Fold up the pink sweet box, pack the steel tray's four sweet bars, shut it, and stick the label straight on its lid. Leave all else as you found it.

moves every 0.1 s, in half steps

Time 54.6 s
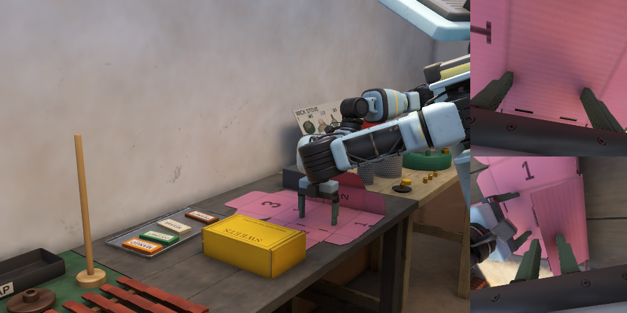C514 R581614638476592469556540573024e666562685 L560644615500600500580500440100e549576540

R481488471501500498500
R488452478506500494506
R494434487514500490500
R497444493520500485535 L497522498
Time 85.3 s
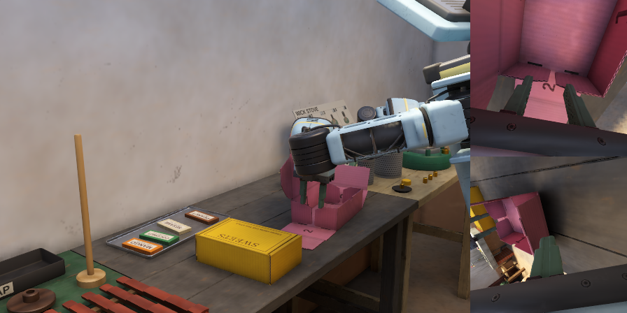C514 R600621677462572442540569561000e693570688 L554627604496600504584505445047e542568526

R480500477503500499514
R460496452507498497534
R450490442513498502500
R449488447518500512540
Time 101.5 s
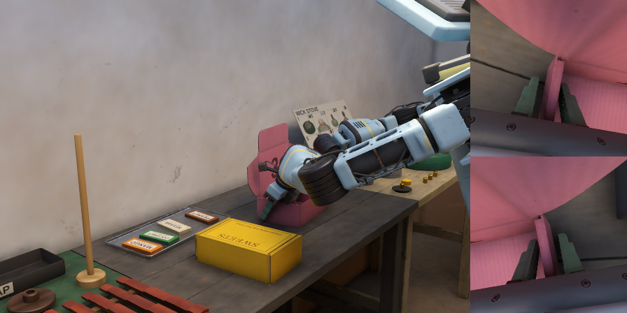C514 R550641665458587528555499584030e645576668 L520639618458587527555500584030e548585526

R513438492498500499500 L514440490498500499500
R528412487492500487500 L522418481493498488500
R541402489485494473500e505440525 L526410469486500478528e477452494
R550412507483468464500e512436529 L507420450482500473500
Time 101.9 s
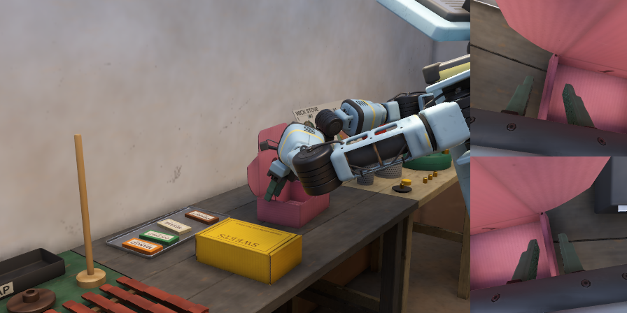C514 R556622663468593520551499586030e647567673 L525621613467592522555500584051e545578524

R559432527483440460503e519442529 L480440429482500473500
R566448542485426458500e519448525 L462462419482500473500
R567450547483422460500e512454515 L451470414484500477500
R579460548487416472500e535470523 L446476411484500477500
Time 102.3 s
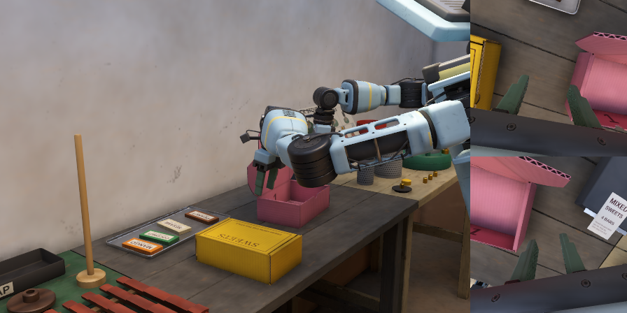C514 R570610672492600498499502600033e651556679 L516612595484598510555500584058e540570515

R591466544493408493500e573484539 L443474409485500476500
R601476539495404504500e595492545 L451478419486500478500
R600480534496402507500e595494537 L461478436487500484500
R559486527496414507500e554496520 L477490458492500490500
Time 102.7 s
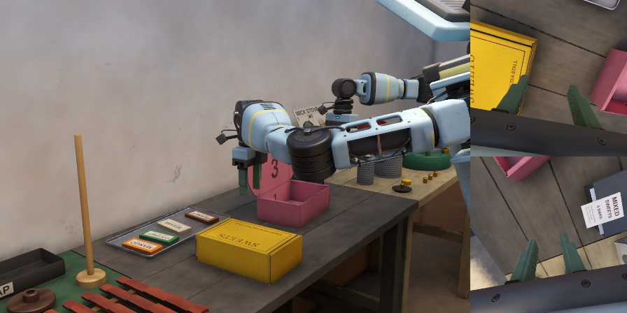C514 R591604681494599490434503575033e670553687 L507607579499600501555500584058e538565509

R504492522497430505500 L489496483
R481498514499456502500 L495502497498498499500
R487500506500482500500
R497500501
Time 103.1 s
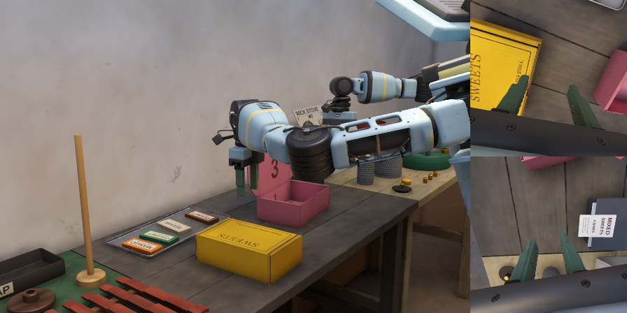C514 R589603683495599487416503554033e669553687 L506607578500600500554500584058e538564508

L503500499
hold
hold
L498502499
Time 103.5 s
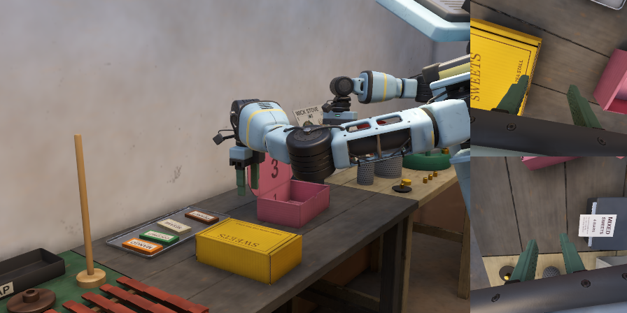C514 R589603683495599487416503554033e669552687 L506607578500600500554500584058e538564508

R500500500 L499502497
L499502497
hold
R500500500
hold
B502501500
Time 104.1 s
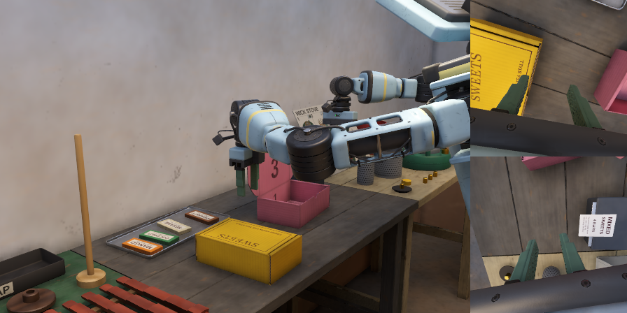C514 R589603683495599487416503555033e669552687 L506607577500600500554500584058e538564508

B511504500
B525509500
R494504501500500500500 B538514500
B547518499
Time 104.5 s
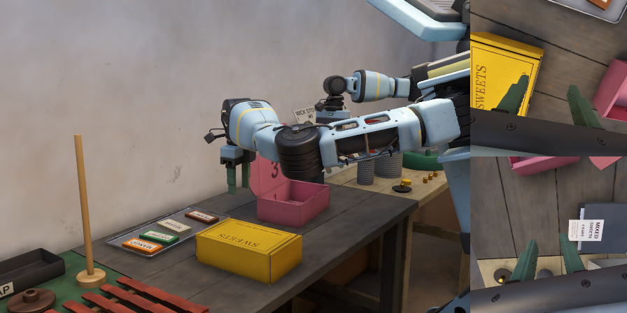C514 R580603685494599488416502555033e659552690 L497607580500600500554500584058e529564511

B551519499
B548517499
B539514500
L504498501 B525509500
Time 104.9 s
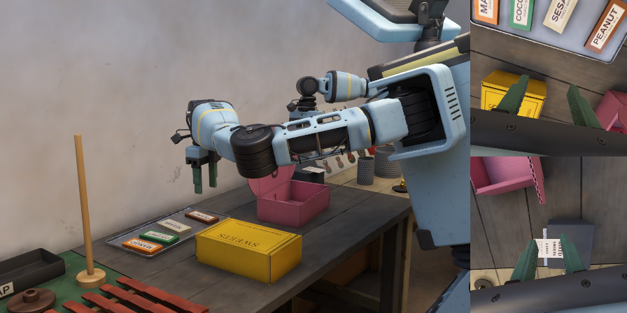C514 R558604692495599487416503555033e639552696 L475608587501600500554500584058e508564517

B510504500
hold
hold
hold
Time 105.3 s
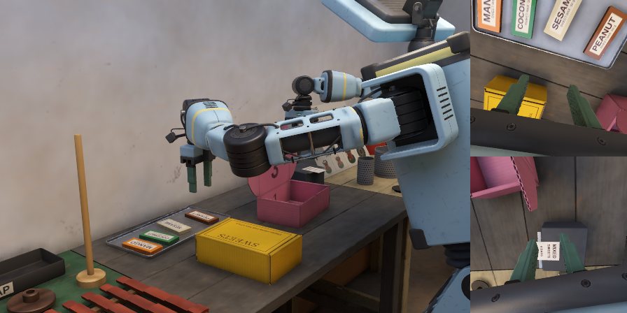C514 R557603692495599488416502555033e636552697 L473607587500600500554500584058e505564518

hold
hold
R500500500
hold
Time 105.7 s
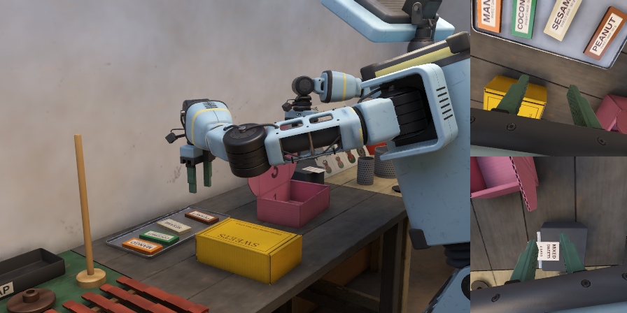C514 R556603692495599487416502555033e636553697 L473607587500600500554500584058e505564518

hold
hold
L497518537502506504500
L494536573506512509500
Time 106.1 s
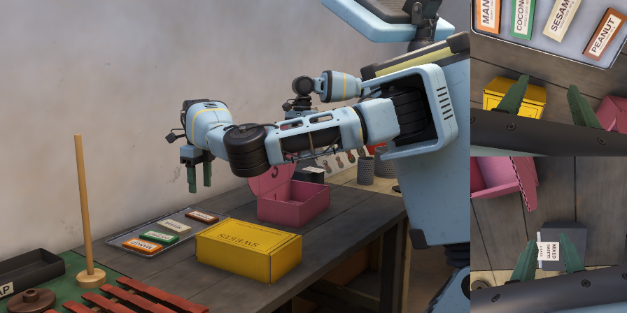C514 R556603692495599488416502555033e636552697 L472608590499600501556500583058e505565520

L494548602509514511500
L491554614511516512500
L491560617510518514500
L493568608510518514500
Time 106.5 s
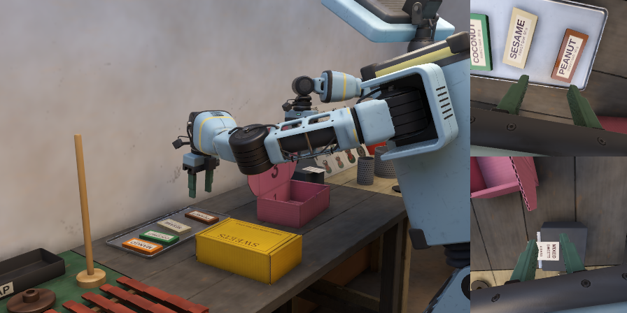C514 R556603693495599488416502555033e636553697 L471620613491599508565500576058e509569539

L497580573508512510500
L498584532
L497558508
hold
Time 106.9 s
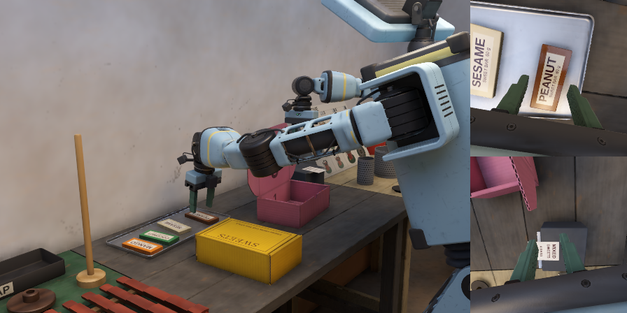C514 R556603693495599487416503555033e636553697 L470635623488599511569500572058e515574550

hold
hold
hold
hold
L502500501
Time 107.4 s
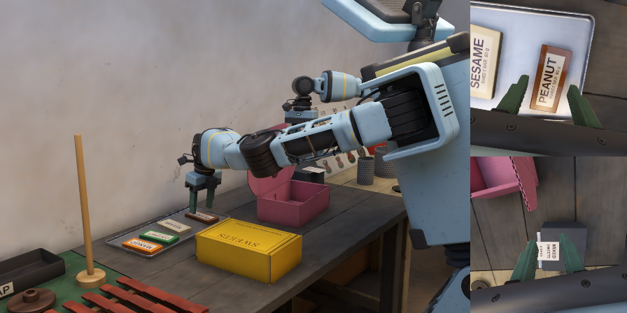C514 R556603693495599487416502555033e636553697 L470636623487599512569500572058e515574550

L502498501
hold
hold
hold
L499516502
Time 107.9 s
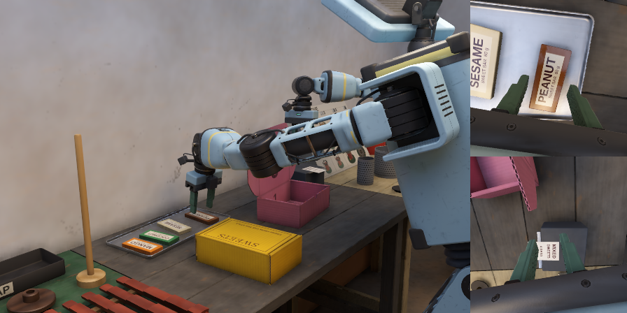C514 R556603693495599487416502555033e636553697 L470635623487599512569500572058e515574550

L501532503
L503536502
L501526503
L500514500
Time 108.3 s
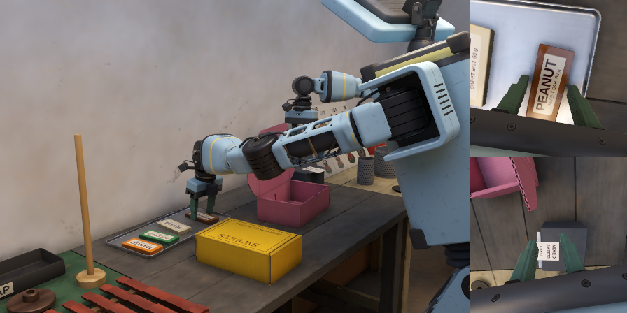C514 R556603693495599487416503555033e636553697 L470642624488599512569500572058e517576552

hold
hold
L500502500500500500487
hold
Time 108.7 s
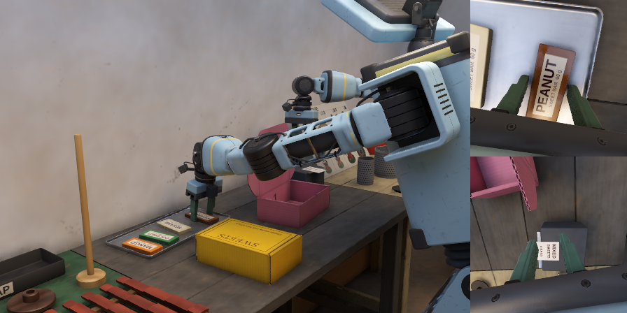C514 R556603692495599487416502555033e636553697 L470643623488599512569500572051e517576552

L500500500
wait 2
L500498500500500500497
hold
L500500500
hold
L500492500
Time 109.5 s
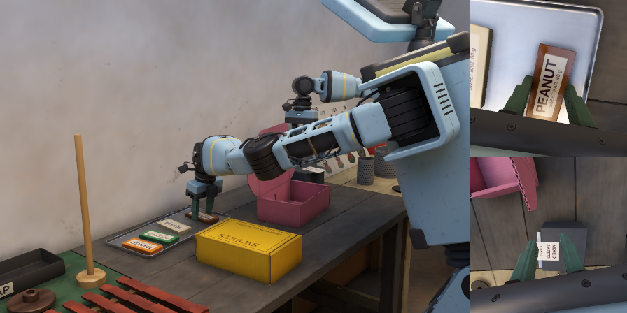C514 R556603693495599487416502555033e636553697 L470642623488599512569500572047e517576552

L500448500e481476485
L499400497e470456473
L502378482500498500500e466454458
L507386461500496500500e465462441
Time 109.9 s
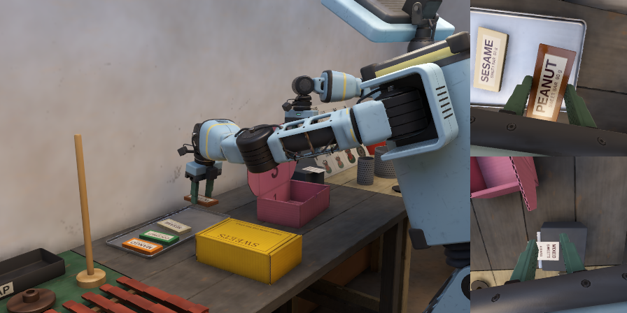C514 R556603693495599487416502555033e636552697 L470625622487598512569500573047e512569546

L514430425501492498500
L521476396501490498500
L541504385498490499500
L567504396498492499500
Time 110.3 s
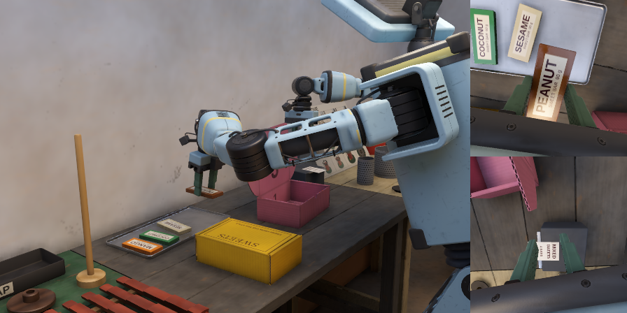C514 R556603692495599487416503555033e636553697 L476616603486598511564500577047e507570523

L591506404498492499500e504510387
L604508406499492497500e509504393
L613508421499494497500
L618508456499494497500
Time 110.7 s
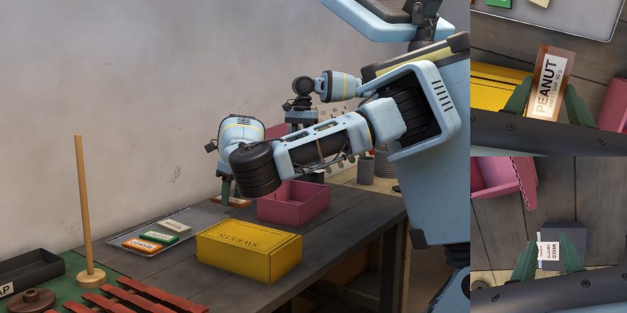C514 R556603692495599487416502555033e636553697 L497617583486598510560500580047e509571501

L611504510
L596504569498496499500
L585504610e500528630
L581502624498498499500e510520644
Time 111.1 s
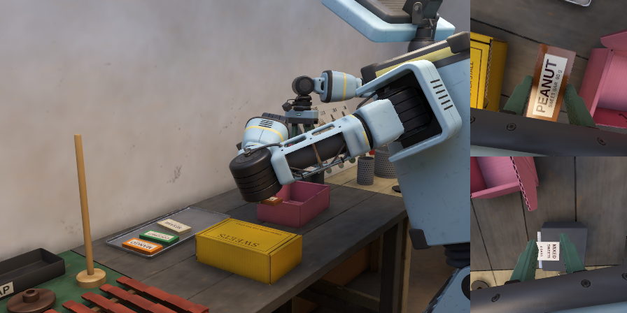C514 R556603692495599487416503555033e636553697 L518618595486598510557500582047e509577516

L579500623500498500500e522514643
L577500622
L577500622501498498500
L577500622
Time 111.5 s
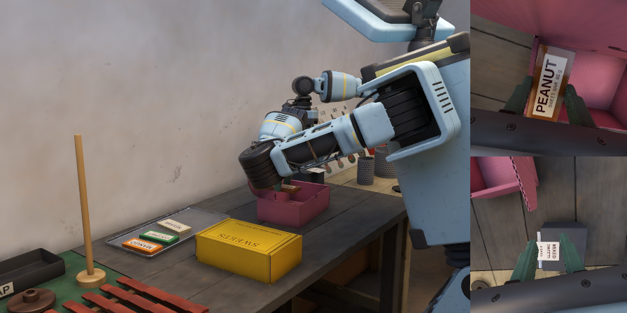C514 R556603692495599488416503555033e636552697 L535618622486599509556501583047e516579546

L572506611502498501500
L560520593502498501500e556496588
L541526564e541498557
L518516531
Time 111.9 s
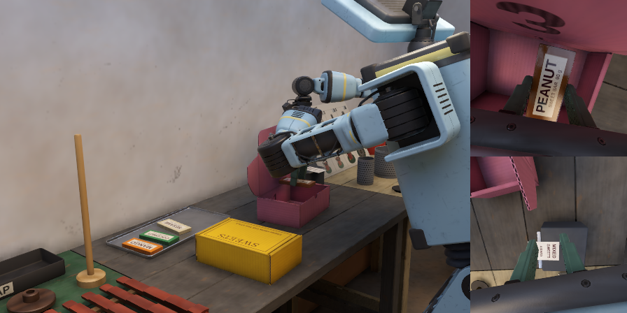C514 R557603693495599487416503555033e636553697 L548621642485599508555501584047e528579566

hold
hold
hold
L502544501
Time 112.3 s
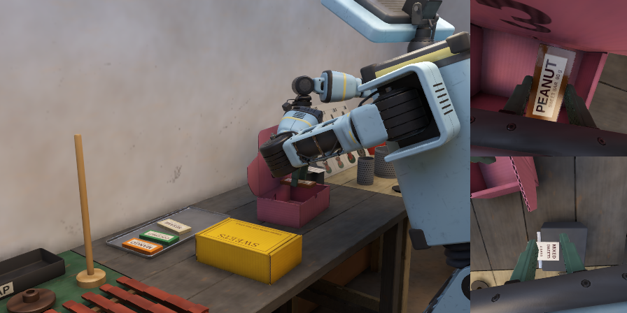C514 R556603692495599487416502555033e636553697 L548622643485599509555500584047e529579567

L504586505
L503592502
L502570501
L501546498
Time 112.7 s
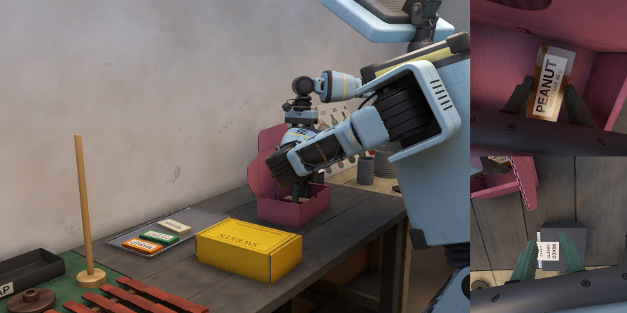C514 R556603693495599487416502555033e636553697 L549639644486599509555500584047e532587565

L500526500500500500511
L500512500
hold
hold
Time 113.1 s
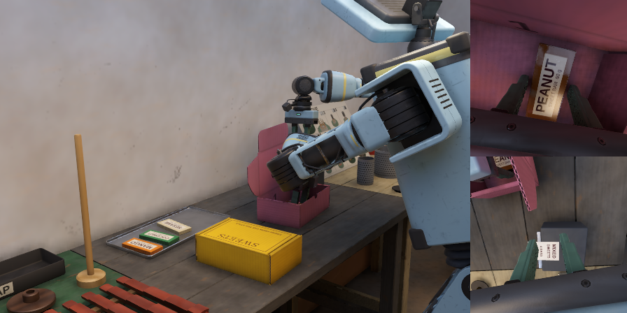C514 R556603693495599487416502555033e636553697 L549643644486599509555500584058e533588565

hold
hold
L499448502e485474504
L497396498e472452505
L486378478e462450492
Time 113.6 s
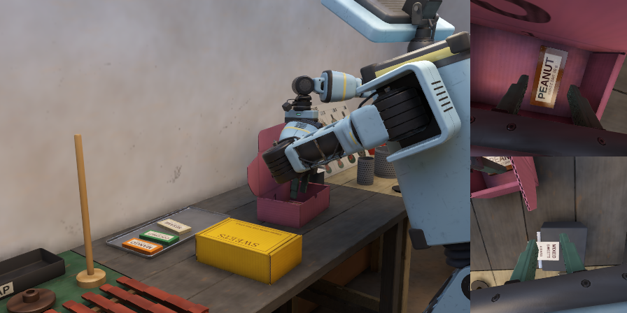C514 R556603693495599487416502555033e636552697 L548629643485598509555500584058e530583566

L472396452500498500500e453464469
L446438418e440484431
L428480389e434502393
L419500376e439506372
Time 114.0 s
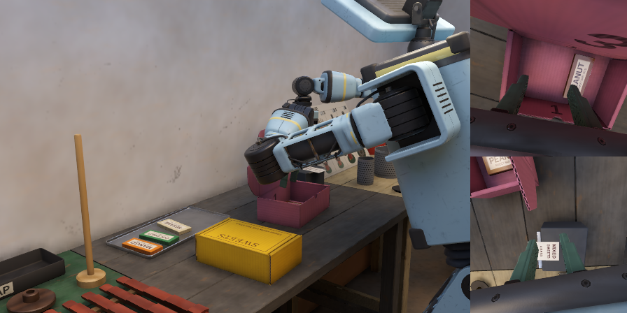C514 R556603693495599487416503555033e636553697 L536617624485598510554500584058e518579552

L420504374e449502365
L422502373e459494360
L422504373
L419502376
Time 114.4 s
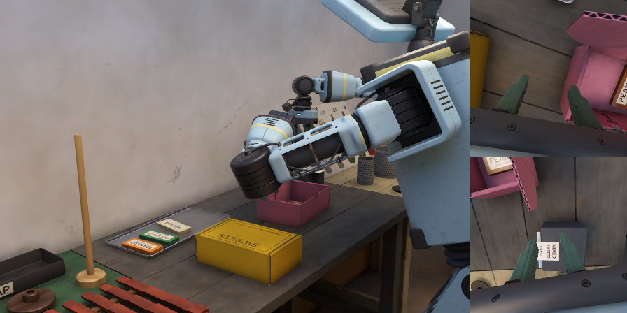C514 R556603693495599487416502555033e636552697 L519618597485598510554500584058e510578521

L414502384
L394496422
L370490464
L357486494e491470496
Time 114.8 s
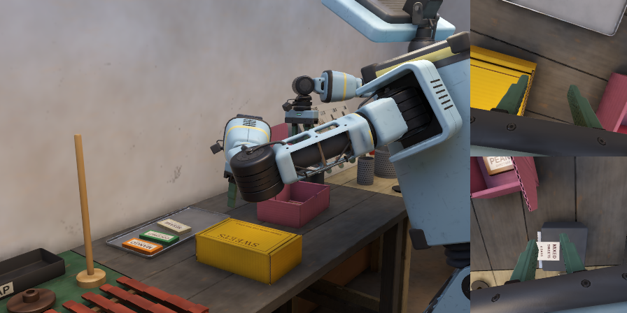C514 R556603692495599487416502555033e636552697 L495616582486599510554500584058e509573501

L354486506e487474523
L354484510499498502500e488478540
L356484510e488480554
L369486509e489480560
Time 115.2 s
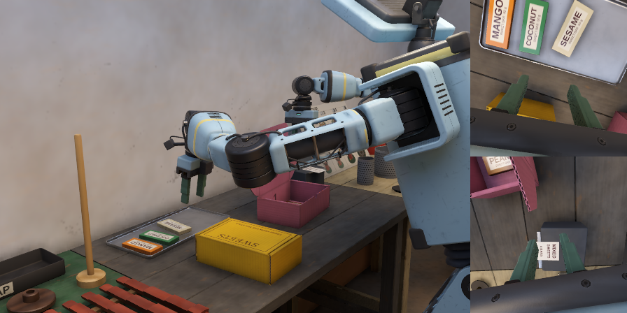C514 R556603692495599488416502555033e636552697 L464613583486599509554500584058e506567508

L385488510e492480567
L400506510e497484570
L420552509501498503500
L445598507
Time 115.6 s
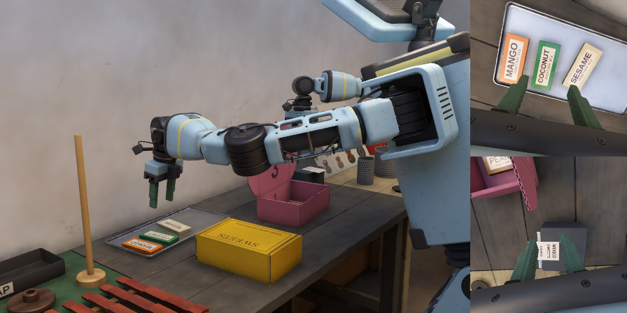C514 R556603693495599488416502555033e636552697 L444619584486599509553499585058e505565523

L473616504
L493600503
L503556502
hold
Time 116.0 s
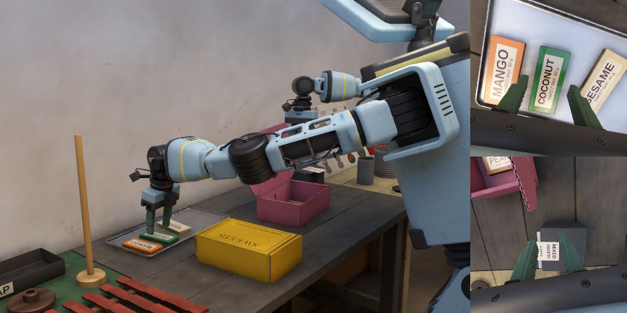C514 R556603692495599487416502555033e636553697 L442636585486598509553500585058e508572530

hold
L500502500
hold
hold
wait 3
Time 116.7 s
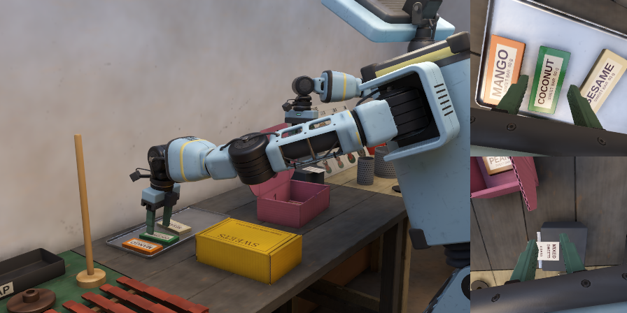C514 R556603692495599487416502555033e636552697 L442636585485598509553500585058e508572530

L502500501
hold
L500500500
hold
hold
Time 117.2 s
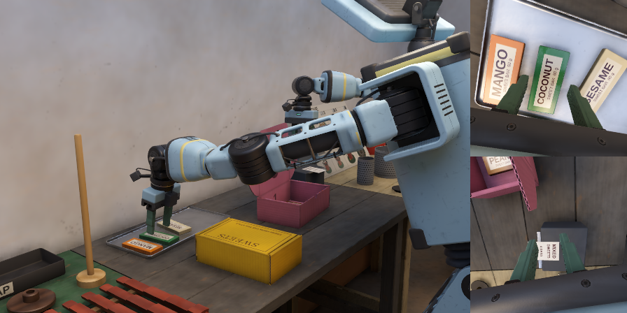C514 R556603692495599487416502555033e636553697 L442636585485598509553500585058e508572530

L501512498
L502528497
L501534498
L500526500
